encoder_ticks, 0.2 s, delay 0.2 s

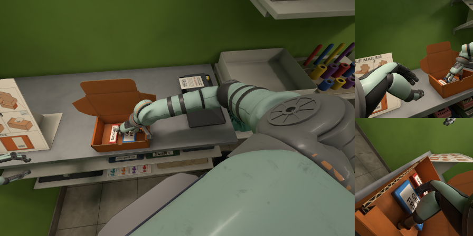R joints 41 37 -68 93 50 -48 18, 443 -69 896, 18 -10 -98, 48 88 0, 77, tips 13 -4 104, 18 86 105, 3 85 106. L joints 7 54 -14 100 127 -50 -14, 426 244 1050, 0 -71 -71, -85 37 -38, 22, tips 13 -22 105, 18 -56 105, 4 -57 105. Torso joints 405. Base. Head -35 56. Camera 55 -40 1525, 45 -32 -83, -58 -81 1
2520,2472,1277,3111,2616,1503,2250,77,13,-4,104,18,86,105,3,85,106,2124,2663,1887,3184,3492,1480,1885,22,13,-22,105,18,-56,105,4,-57,105,405,0,0,2048,1645,2687

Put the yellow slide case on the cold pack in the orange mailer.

2520,2473,1277,3111,2616,1503,2250,70,13,-2,104,18,81,105,3,82,105,2125,2663,1887,3183,3492,1480,1885,22,13,-22,105,18,-56,105,4,-57,105,405,0,0,2048,1645,2687
